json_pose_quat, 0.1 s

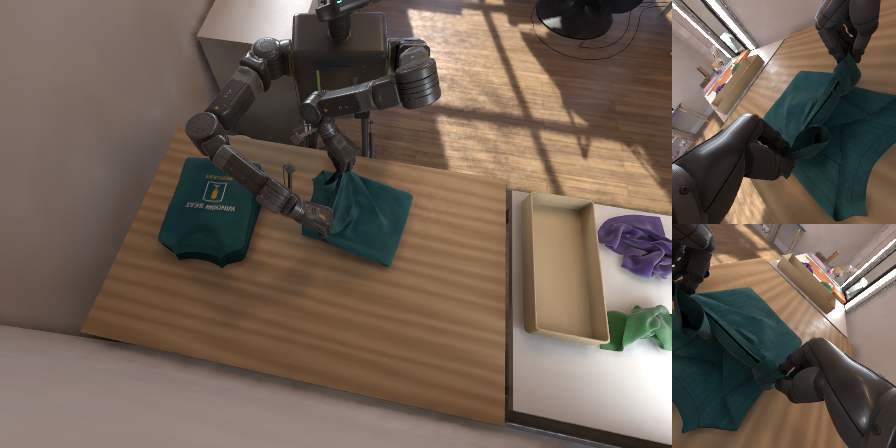R 551 -58 113, 0 3 -100, 12 99 3, 0, tips 14 42 124, 23 54 127, 2 47 125, -13 47 122, -28 49 109. L 352 0 112, 2 3 -100, -67 -74 -3, 0, tips 16 -38 125, 21 -53 126, 6 -50 127, -13 -48 122, -28 -49 109. Base. Camera 968 -4 1070, -40 -1 -92, 0 100 -1
{"right": {"position": [0.551, -0.058, 0.113], "rotation": [0.000, 0.059, 0.998, 0.013], "gripper": 0.000, "thumb": [0.014, 0.042, 0.124], "index": [0.023, 0.054, 0.127], "middle": [0.002, 0.047, 0.125], "ring": [-0.013, 0.047, 0.122], "little": [-0.028, 0.049, 0.109]}, "left": {"position": [0.352, 0.000, 0.112], "rotation": [0.016, -0.934, 0.357, -0.002], "gripper": 0.000, "thumb": [0.016, -0.038, 0.125], "index": [0.021, -0.053, 0.126], "middle": [0.006, -0.050, 0.127], "ring": [-0.013, -0.048, 0.122], "little": [-0.028, -0.049, 0.109]}, "base": [0.000, 0.000, 0.000]}

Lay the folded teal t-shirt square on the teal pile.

{"right": {"position": [0.550, -0.062, 0.109], "rotation": [-0.001, 0.059, 0.998, 0.016], "thumb": [0.020, 0.078, 0.104], "index": [0.019, 0.032, 0.115], "middle": [0.005, 0.037, 0.119], "little": [-0.028, 0.050, 0.109]}, "left": {"position": [0.350, -0.002, 0.107], "rotation": [0.017, -0.934, 0.357, -0.004], "thumb": [0.020, -0.077, 0.105], "index": [0.019, -0.031, 0.116], "middle": [0.005, -0.037, 0.120]}}
